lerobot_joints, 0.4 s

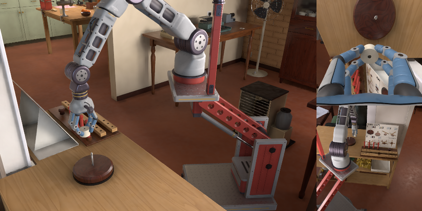R joints -35 49 96 0 35 -3, 713 337 902, 0 0 -100, 79 61 0, 22, tips 19 -18 146, 18 20 146, -18 20 147, -18 -19 146. Torso joints 510. Base. Camera 471 1413 1548, -6 -89 -45, -100 6 1
{"j1.pos": -34.7, "j2.pos": 48.8, "j3.pos": 96.4, "j4.pos": -0.2, "j5.pos": 35.0, "j6.pos": -2.5, "grip.pos": 18, "thumb_x.pos": 19.0, "thumb_y.pos": -17.9, "thumb_z.pos": 146.5, "index_x.pos": 18.4, "index_y.pos": 20.2, "index_z.pos": 146.3, "middle_x.pos": -18.4, "middle_y.pos": 20.1, "middle_z.pos": 146.7, "ring_x.pos": -18.4, "ring_y.pos": -18.6, "ring_z.pos": 146.4, "t1.pos": 509.6, "forward.pos": 0.0, "left.pos": 0.0, "turn_left.pos": 0.0}

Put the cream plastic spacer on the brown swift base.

{"j1.pos": -42.1, "j2.pos": 51.9, "j3.pos": 92.2, "j4.pos": 0.3, "j5.pos": 36.1, "j6.pos": 4.4, "grip.pos": 6, "thumb_x.pos": 18.6, "thumb_y.pos": -8.0, "thumb_z.pos": 142.7, "index_x.pos": 18.4, "index_y.pos": 5.4, "index_z.pos": 141.4, "middle_x.pos": -18.4, "middle_y.pos": 5.5, "middle_z.pos": 142.1, "ring_x.pos": -18.4, "ring_y.pos": -6.0, "ring_z.pos": 141.3, "t1.pos": 509.6, "forward.pos": -0.2, "left.pos": 0.1, "turn_left.pos": 0.0}
